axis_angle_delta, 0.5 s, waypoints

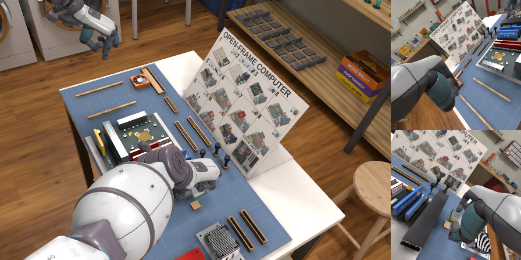R 781 -298 89, 3 0 -100, 99 10 3, 19, tips 25 30 134, 26 84 135, 8 56 78. L 679 249 183, 0 0 -100, -95 33 0, 0, tips 30 -54 100, 26 -60 154, 8 -54 93. Camera 501 -738 926, 33 58 -75, 91 -41 8

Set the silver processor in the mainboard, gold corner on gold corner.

right position: -1.9 10.5 2.9; rotation: 0.58 0.81 0.12 0.1; gripper: 0.4; thumb: 0.0 0.5 -0.2; index: 0.1 -0.5 -0.2; middle: 0.0 0.0 0.0
left position: 0.0 0.0 0.0; thumb: 0.1 0.0 0.1; index: 0.0 0.0 0.0; middle: 0.0 0.0 0.1
